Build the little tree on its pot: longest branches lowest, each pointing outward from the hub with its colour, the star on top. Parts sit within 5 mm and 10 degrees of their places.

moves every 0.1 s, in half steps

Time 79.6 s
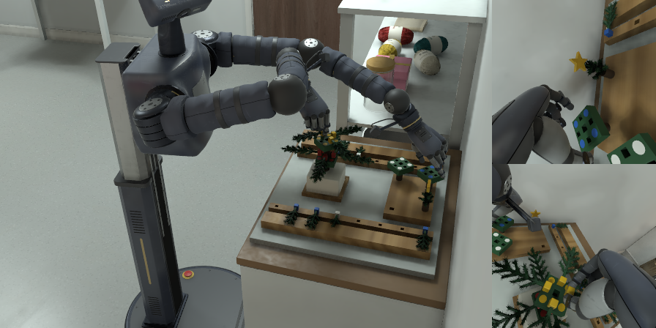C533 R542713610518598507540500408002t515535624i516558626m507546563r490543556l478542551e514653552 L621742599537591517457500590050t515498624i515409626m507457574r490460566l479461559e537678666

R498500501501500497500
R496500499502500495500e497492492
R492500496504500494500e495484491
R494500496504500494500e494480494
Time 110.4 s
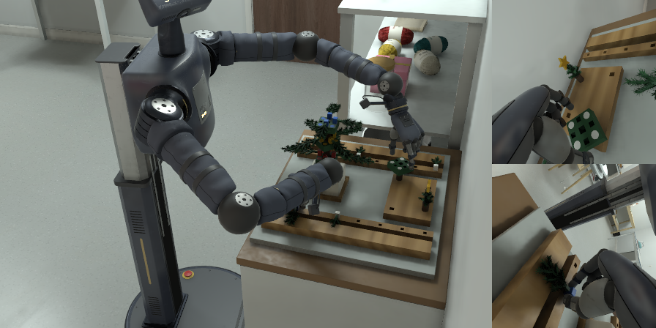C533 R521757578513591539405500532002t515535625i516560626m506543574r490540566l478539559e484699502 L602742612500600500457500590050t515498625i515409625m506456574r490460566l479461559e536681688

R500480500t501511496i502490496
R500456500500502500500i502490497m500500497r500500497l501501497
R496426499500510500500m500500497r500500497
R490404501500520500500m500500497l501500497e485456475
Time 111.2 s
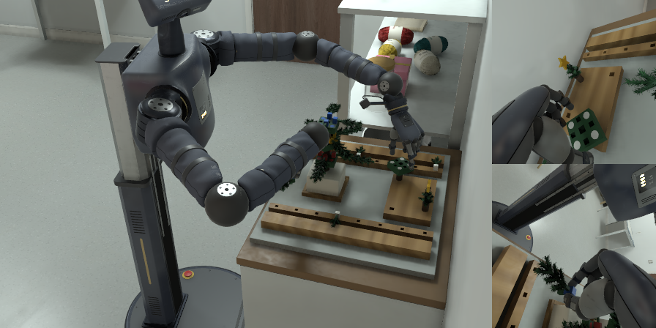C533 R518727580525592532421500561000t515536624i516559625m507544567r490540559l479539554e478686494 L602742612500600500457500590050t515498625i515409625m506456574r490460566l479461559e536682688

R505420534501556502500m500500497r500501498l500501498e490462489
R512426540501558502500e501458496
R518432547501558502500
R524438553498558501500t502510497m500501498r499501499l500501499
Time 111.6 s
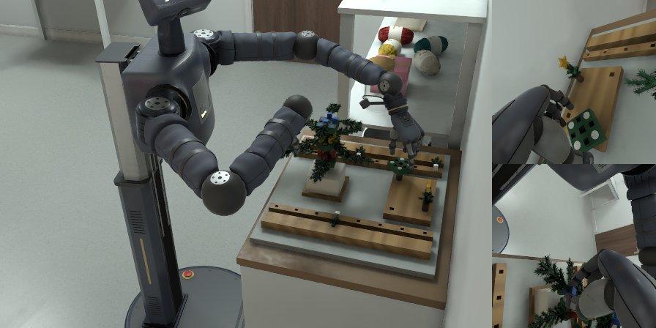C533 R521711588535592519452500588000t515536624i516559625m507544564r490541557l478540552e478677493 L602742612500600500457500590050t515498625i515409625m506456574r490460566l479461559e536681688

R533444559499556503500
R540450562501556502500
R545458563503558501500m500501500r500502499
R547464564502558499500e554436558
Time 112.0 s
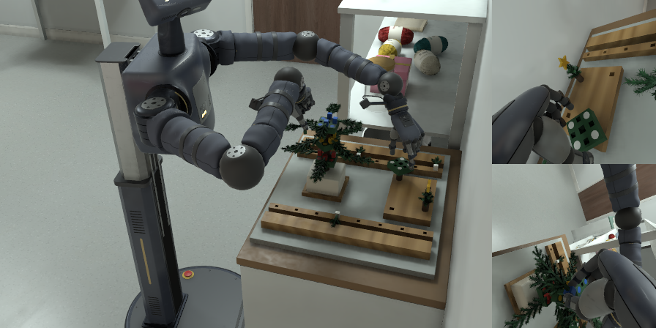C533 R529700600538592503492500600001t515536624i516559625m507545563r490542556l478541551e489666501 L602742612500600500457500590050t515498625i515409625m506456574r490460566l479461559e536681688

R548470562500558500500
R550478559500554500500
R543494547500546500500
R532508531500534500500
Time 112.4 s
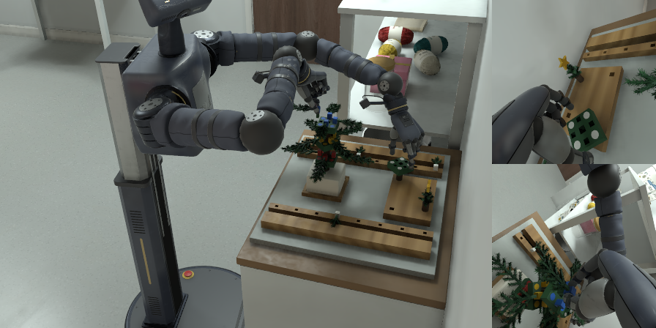C533 R539695612536592489529500596001t515536624i516559625m507545563r490543556l478541551e500655516 L602742612500600500457500590050t515498625i515409625m506456574r490460566l479461559e536682688

R516514516499518498500
R505516502
R499516498500502500500
R499510498
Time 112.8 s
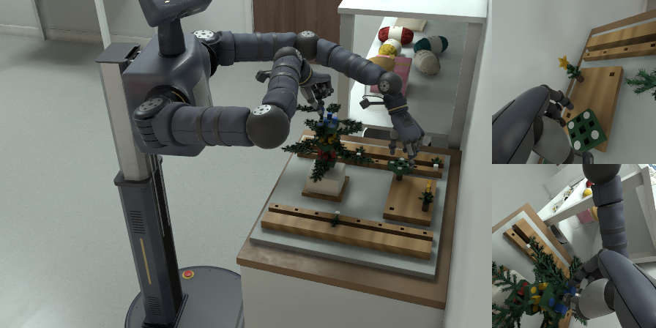C533 R541699614536592485537500593001t515536624i516559625m507545563r490543556l478541551e502655519 L602742612500600500457500590050t515498625i515409625m506456574r490460566l479461559e536682688

hold
hold
R498500501
hold
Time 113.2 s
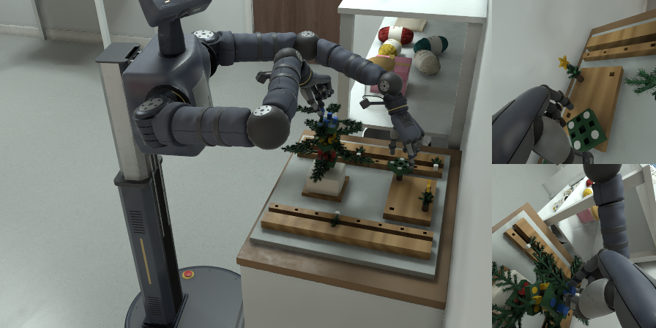C533 R541699614535592485538500593001t515536624i516559625m507545563r490543556l478541551e502656519 L602742612500600500457500590050t515498625i515409625m506456574r490460566l479461559e536682688

R499500498502498499500
R497500499505496496500
R495500498507496496500
R495500498506498498500
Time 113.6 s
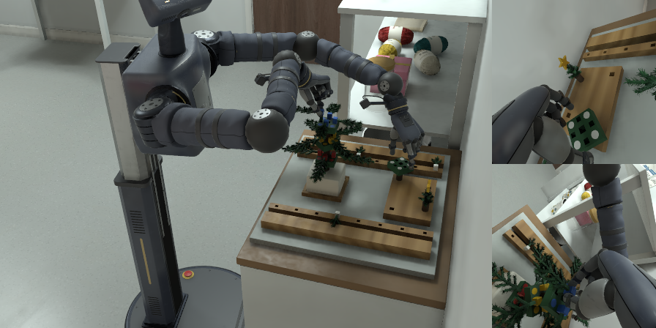C533 R540699614538592489536497593001t515536624i516559625m507545563r490543556l478541551e501657517 L602742612500600500457500590050t515498625i515409625m506456574r490460566l479461559e536682688

R499502498
R500504500
R500506500
R500506500
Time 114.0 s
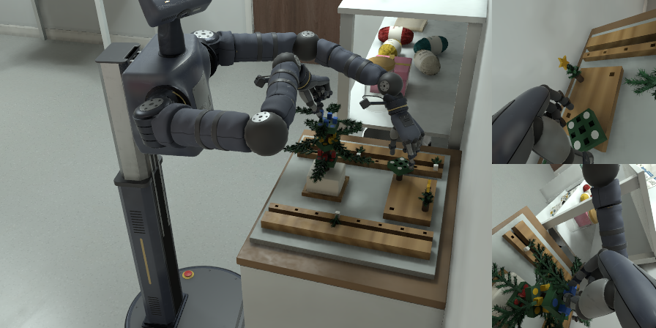C533 R540700614538592490535496593001t515536624i516559625m507545563r490543556l478541551e501658517 L602742612500600500457500590050t515498625i515409625m506456574r490460566l479461559e536682688

R500506500
R500508500
R498510501
R498510501
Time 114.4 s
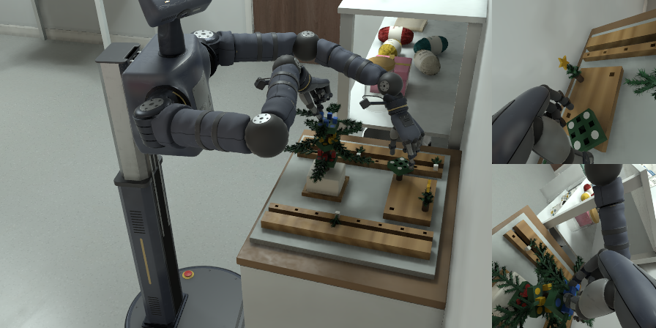C533 R540702614538592490535496593001t515536624i516559625m507545563r490543556l478541551e501659517 L602742612500600500457500590050t515498625i515409625m506456574r490460566l479461559e536682688

R500510500
R500510500
R500510500
hold
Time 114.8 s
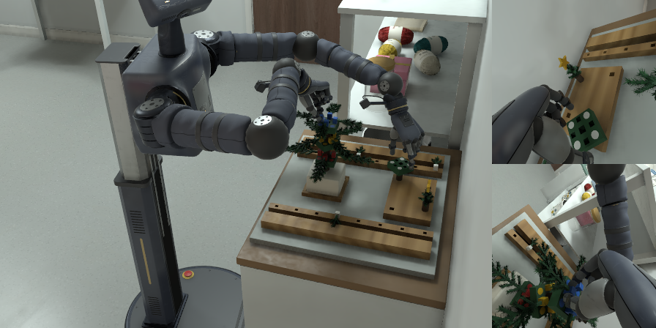C533 R540704614538592490535496593001t515536624i516559625m507545563r490543556l478541551e501660517 L602742612500600500457500590050t515498625i515409625m506456574r490460566l479461559e536682688

hold
R498500501
hold
Rt502507498i501492497 L500502500t500496500i500504500
Rt500502499i500497499 L500514500i500505500
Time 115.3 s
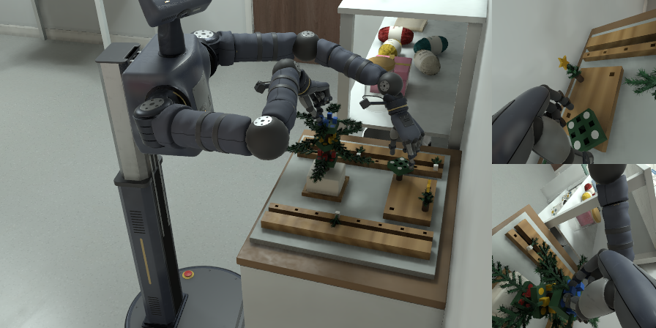C533 R540704614538592490535496593001t516536624i516559625m507545563r490543556l478541551e501660517 L602742612500600500457500590049t515497625i515410625m506456574r490460566l479461559e536682688

Rt500499500i500501500 L501526502t500496500i500505500
Rt500498500i500502500 L501526502t500496500i500505500
Rt500497500i500503500 L500520500t500496500i500505500
Rt500496500i500504500 Lt500496500i500505500
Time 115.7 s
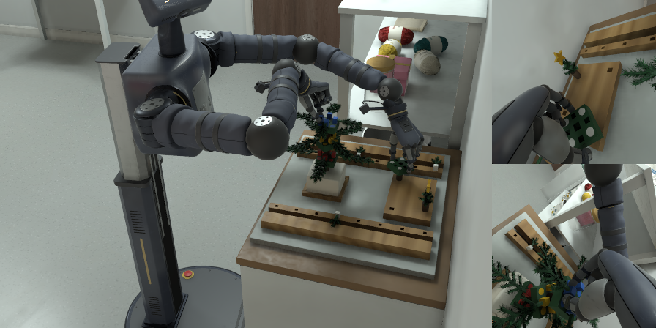C533 R540704614538592490535496593005t515533624i516561625m507545563r490543556l478541551e501660517 L602747612500600500457500590041t515492625i515417625m506456574r490460566l479461559e536685687

R500496500t500493500i499506500m500498503r500498504l500500503 Lt500497500i500505500
R501480497500498500500t500494500i499505500m500499506r500499503l500499503 L500498500t500497500i500505500
R502464493500494500500t500495500r500498507l501498506 Lt500496500i500505500
R509462476501482504500m500501505r500499504 Lt500499500i500502500
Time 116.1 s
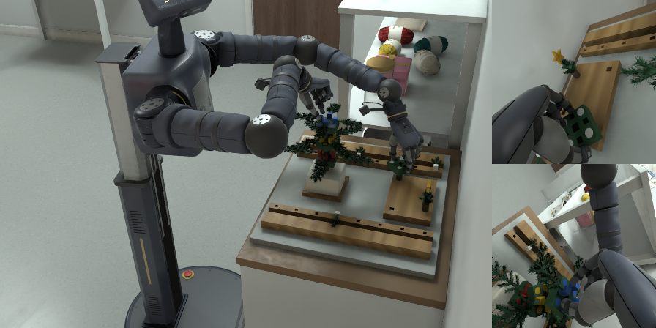C533 R540700613538592490534496594014t515527624i515568625m507544568r490542560l478540555e501659516 L602748612500600500457500590036t515489625i515421625m506456574r490460566l479461559e536685687

R516468454502468506500i500501500m500501504r500500504l500500503 Lt500495500i500506500m500500499r500500499l500499499
R523480431500456506500m500500502r500500502l500500502 Lt500490499i501510499m500500497r500500497l500500498
R526488415499448504500m499500502r500500502 Lt500489499i501511499l501500497
R523500407499444503500m499500502 Lt501487499i502513498m500500497r500500497l501500497
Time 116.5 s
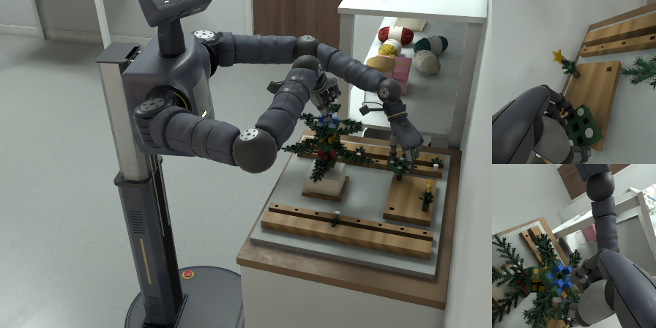C533 R545696600535594501505497600016t515526624i515569625m507544571r490541564l478539558e494664506 L602747612500600500457500590034t515488624i515422626m506456572r490460563l479461557e536685687

R521510406499444503500r500499501l501500501e474546469 L500496500i501513498m500500497r500500497
R517522408498444501500r500499501e483540481 L500480500m500500497r500500497l500500498
R515530408498444501500m500499501r500499501 L498460501m500500497r500500497l500500498
R513542413498444501500 L491430505
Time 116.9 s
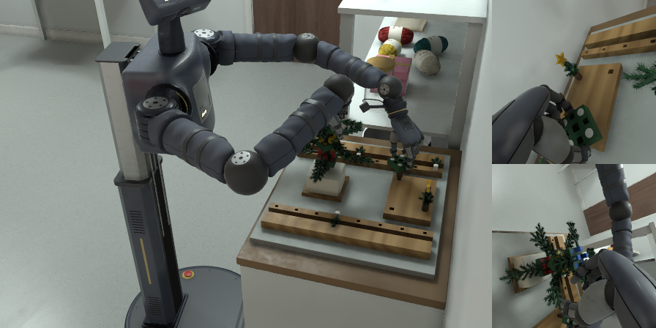C533 R549699581531594514465497594016t515525624i515569625m506544573r490540565l479539559e489673501 L602743612500600500457500590034t515488625i515422625m506456568r490460560l479461554e536682688

R511550422496444501500m500499501 L482408508m500500497r500499497l500499498e500442530
R508564436492444503500e516522516 L469394515
R504574450491444505500e529520528 L455394517m500500497l500499498
R502582470489446506500e536518536 L445396519502500499500m500500497r499499499l500499499
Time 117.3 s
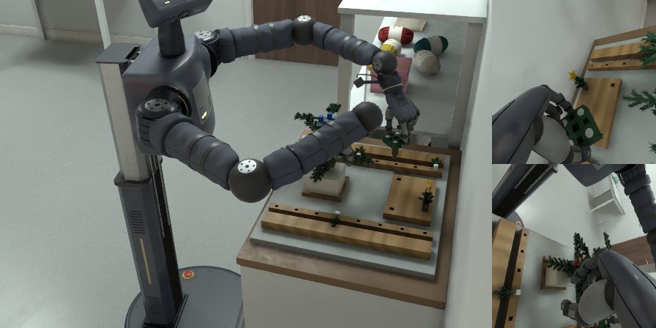C533 R550712567521595523431498573016t515525624i515569625m506543574r490540566l479539559e492679504 L596723615500600500457500590034t515488625i515422625m506456565r491459557l479460552e534669696

R500594487487448506500 L441402518
R499602503484452508500 L434406516
R501604515484456508500 L430406511500502500500m500499499r500499499l500499499
R499606522483466506500e536532557 L422412506
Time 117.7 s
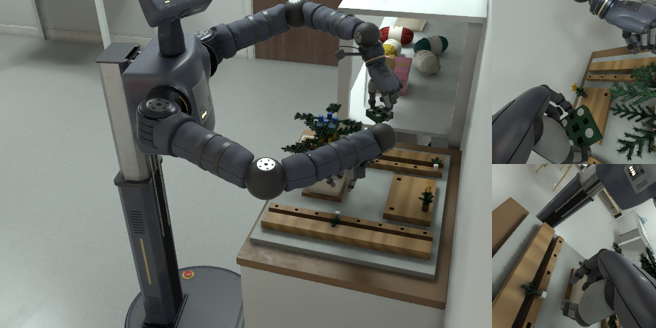C533 R550733566508598519410499544016t515525624i515569625m506543574r490540566l479539559e501686515 L582703618501600501457500590034t515488625i515422625m506456563r490458557l478459551e529658706

R496602520486476503500e524530545 L416416501
R498580513492486501500 L410424495
R498554507 L405434488
R499526503 L402452479e480460511
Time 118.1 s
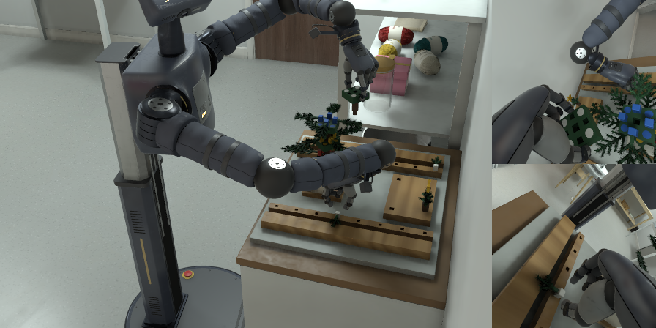C533 R549751569504599514406500533016t515525624i515569625m506543574r490540566l479539559e504692522 L563686617502600501457500590035t515488625i515422625m506455562r490458556l478458551e524650712

L403472476499500503500e483466506
L421498478e491482503
L449520486e498498501
L476528491e502504499
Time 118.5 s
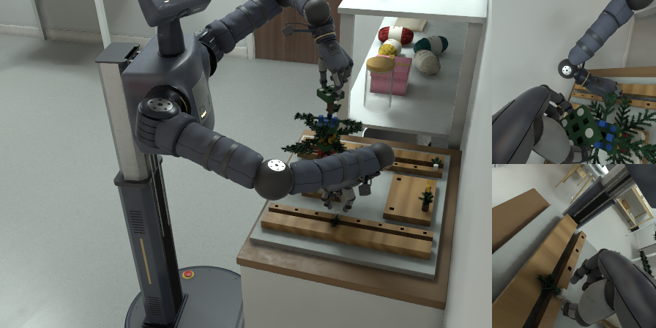C533 R549752569505599514406500533016t515525624i515569625m506543574r490540566l479539559e504692522 L547685612501600500457500590035t515488625i515422625m506455562r490458556l478458551e522645713

R502500499 L492526496499502503500e504508499
L500520500
L501512502
L500506500
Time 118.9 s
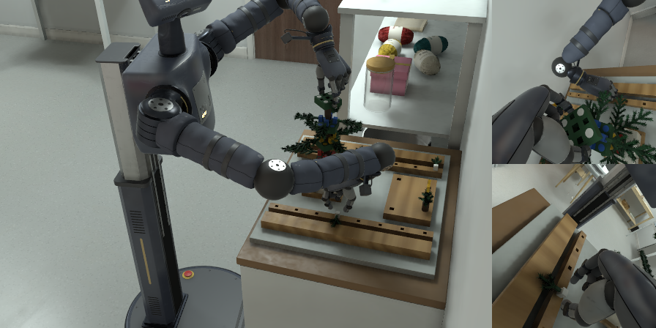C533 R549752569505599514406500533016t515525624i515569625m506543574r490540566l479539559e504692522 L546689612500600500458500591035t515488625i515422625m506455562r490458556l478458551e522647713

hold
hold
hold
L500500500503500501500t500487498r500499500
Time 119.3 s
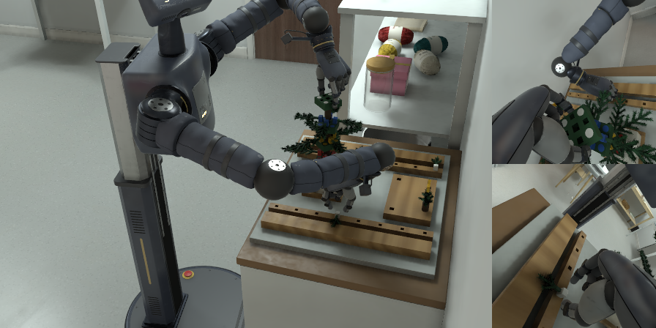C533 R549752569505599514406500533016t515525624i515569625m506543574r490540566l479539559e504692522 L546690612500600500458500591035t515488625i515422625m506455562r490458556l478458551e522647713

L502500499503500503500
R500500500 L503500497
L503504497
L500506500
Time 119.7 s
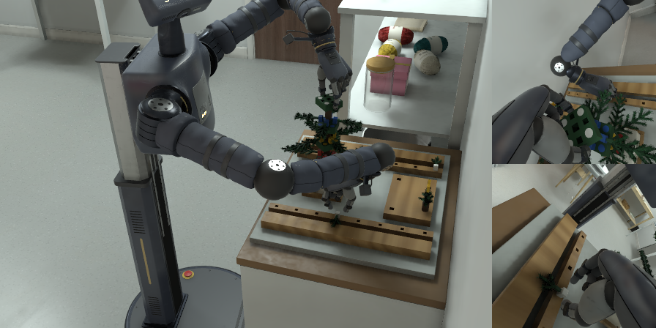C533 R549752569505599514406500533016t515525624i515569625m506543574r490540566l479539559e504692522 L547690611498600501458498591035t515488624i515422625m506455562r490457556l478458551e523647712

L499508503
L498508501
L500508500
L500510500
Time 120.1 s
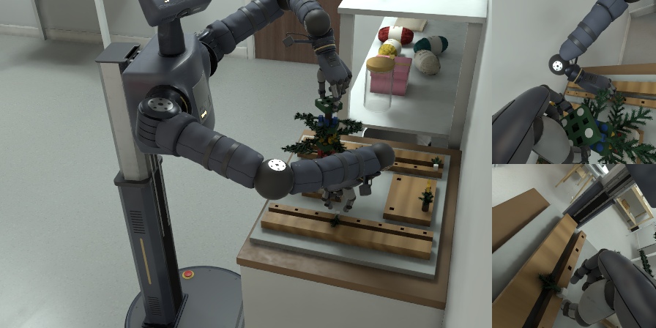C533 R549752569505599514406500533016t515525624i515569625m506543574r490540566l479539559e504692522 L546692612499600501458498591035t515488624i515422625m506455562r490457556l478458551e523648712

L500510500
L500510500
L500510500
L500508500
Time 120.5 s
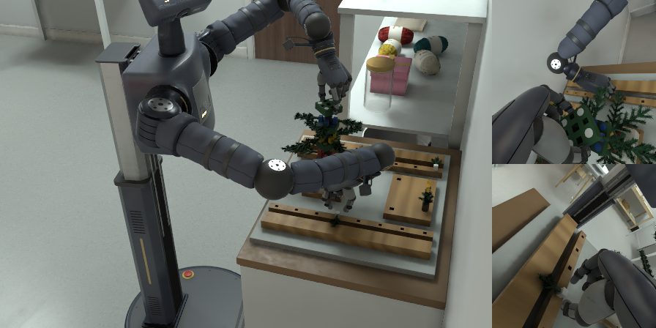C533 R549752569505599514406500533016t515525624i515569625m506543574r490540566l479539559e504692522 L546695612498600501458498591035t515488624i515422625m506455562r490457556l478458551e524649712

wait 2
Lt500491500i501509499
Lt500497500i500503500
Lt500501500i500499500
Lt500502500i500498500
Lt500503500i500497500
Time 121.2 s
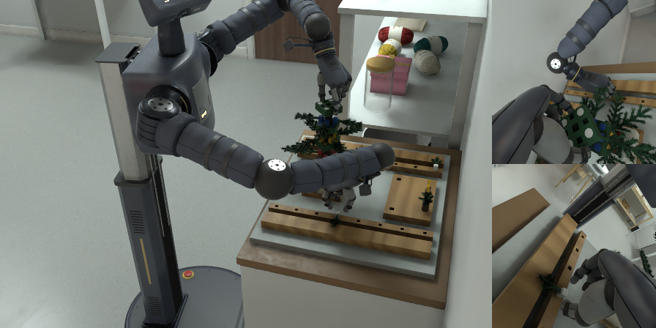C533 R549752569505599514406500533016t515525624i515569625m506543574r490540566l479539559e504692522 L547695612499600501458499591037t515490624i514421625m506455562r490457556l478458551e524649712

Lt500504500i500496500
Lt500509500i500489500m500501505r500502503l500502504
Lt500506500m500502507r500503504l500501503
Lm500502508r500502506l501502506
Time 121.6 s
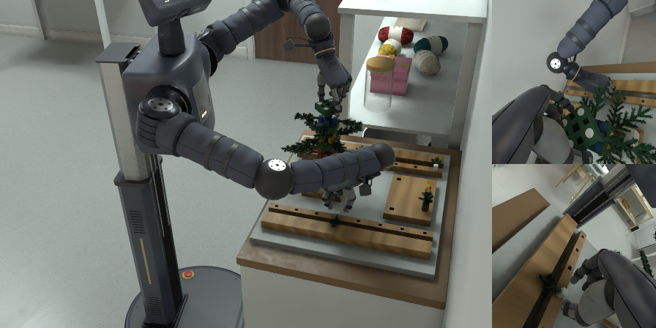C533 R549752569505599514406500533016t515525624i515569625m506543574r490540566l479539559e504692522 L547695612499600501458498591049t515497624i514411626m506456566r490459559l478460553e524649712

Lm500500506r500501503l501500503
Lm500499505r500500502l500500503
Lr500500502l500500502
hold
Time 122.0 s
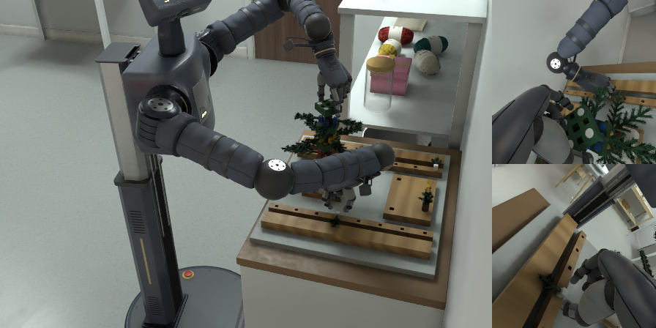C533 R549752569505599514406500533016t515525624i515569625m506543574r490540566l479539559e504692522 L547695612499600501458498591050t515498624i514409625m506456573r490460562l478460557e524649712

L498488501r500500502
L498476501r500500502l500500501
L500470500r500500502
L499472498
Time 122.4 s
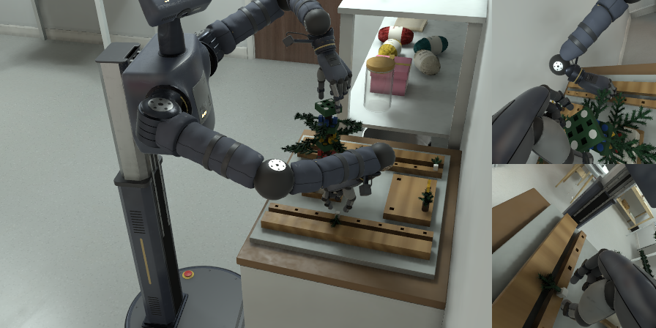C533 R549752569505599514406500533016t515525624i515569625m506543574r490540566l479539559e504692522 L546691612499600501458499591051t515498624i514409625m506456574r490460565l478460559e523648712

L500482500r500500501
Ll501501501
hold
hold
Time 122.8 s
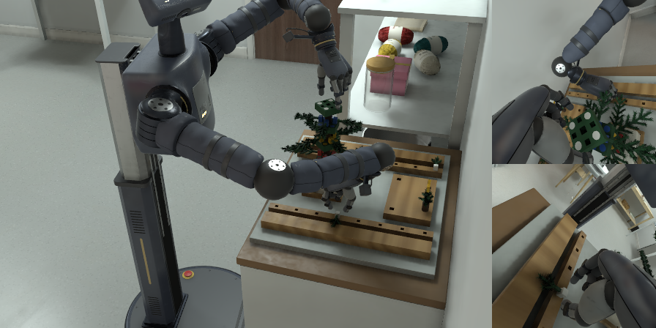C533 R549752569505599514406500533016t515525624i515569625m506543574r490540566l479539559e504692522 L546689612499600501458498591051t515498624i514409625m506456574r490460566l479461560e523647712

L506490511501494502500t500491500i500508500
L515482525499486504500t500487500i500511500
L526494550496474506500t500488500i500511500e476502540
L533516573492466509500t500489500i500511500e467514558
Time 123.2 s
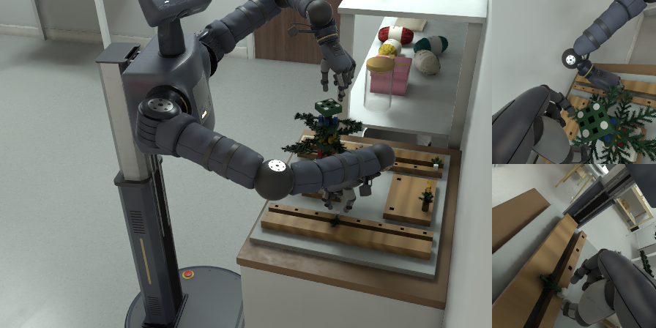C533 R549752569505599514406500533016t515525624i515569625m506543574r490540566l479539559e504692522 L550687619495600499446498584033t515486624i514420625m506456574r490460566l479461560e521647716

L534540588491462511500t500490500i500512500
L531558591491464511500t500491500i500506500
L525572586492466509500t500497500i500506500
L517582581492468507500t501499500i501506499l500500499
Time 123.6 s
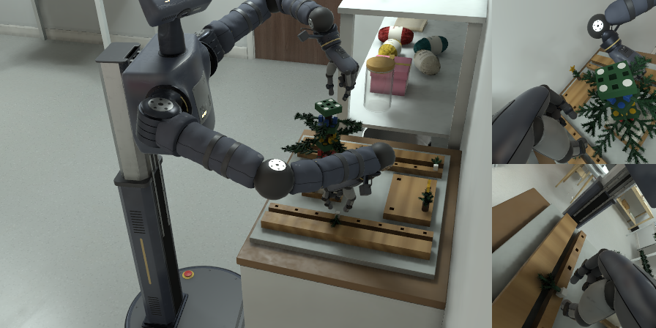C533 R549752569505599514406500533016t515525624i515569625m506543574r490540566l479539559e504692522 L556700637489599490426499567019t515477624i515430626m506456574r490460566l479461560e512655731

L511588575491470505500t500499500i500503500l500499500
L504594568491472505500t500498500i500503500e450542551
L497600560491474505500t501493499i501506499m500500499r500500498l500500499
L492604551491474505500t500498500i500499500m500500501r499500500l500501500
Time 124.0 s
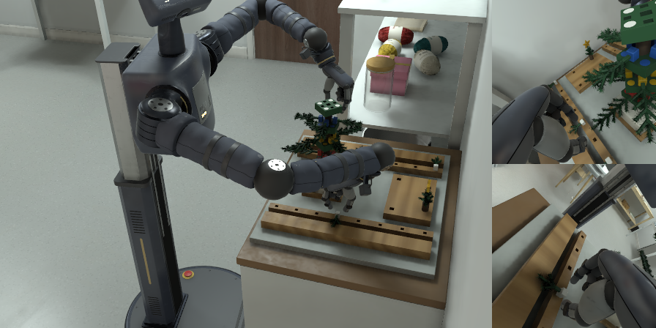C533 R549752569505599514406500533016t515525624i515569625m506543574r490540566l479539559e504692522 L556721651488597481414500551013t515474624i516436625m506456573r490460565l479461559e502665741

L484610539493476504500m500500501
L476610527494478502500r500500501l500500501
L468604511496482501500
L465592495496484501500
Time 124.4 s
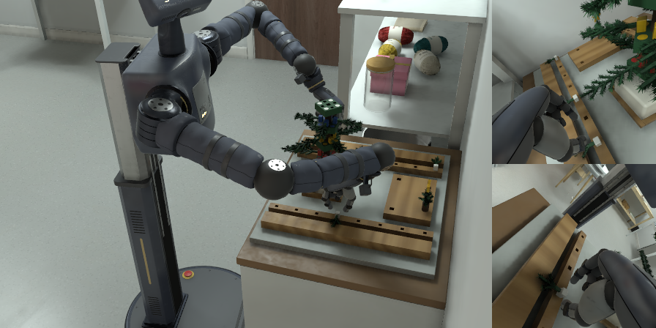C533 R549752569505599514406500533016t515525624i515569625m506543574r490540566l479539559e504692522 L551743655489596475407500537016t515475624i515432625m506456575r490460566l478461560e496674745

L470570487498488501500
L480546486
L490522491
hold
